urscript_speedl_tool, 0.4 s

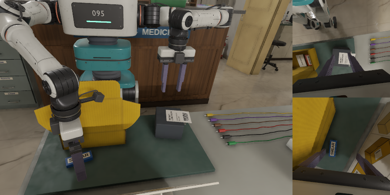R -186 452 359, 0 100 0, 45 0 -89, 128. L 120 340 630, 0 100 0, 98 0 18, 54. Base. Camera 1329, 3 53 85, 100 -5 0

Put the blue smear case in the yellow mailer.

speedl(in_tool([0.009, -0.005, 0.054, 0.00, 0.00, 0.00]), a=5) # right
rq_move(0) # right
speedl(in_tool([0.000, 0.000, 0.000, 0.00, 0.00, 0.00]), a=5) # left
rq_move(147) # left
set_base([0.000, 0.000, 0.000])
